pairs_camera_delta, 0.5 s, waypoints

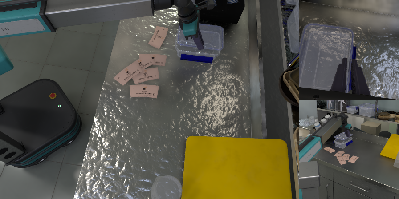R 219 -235 1077, 41 46 79, -16 89 -43, 11. Camera 991, 3 -43 -90

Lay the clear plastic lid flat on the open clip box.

position x=-1 y=+15 z=+29 rotation rx=+0.3 ry=-0.9 rz=-1.1 grip=-11
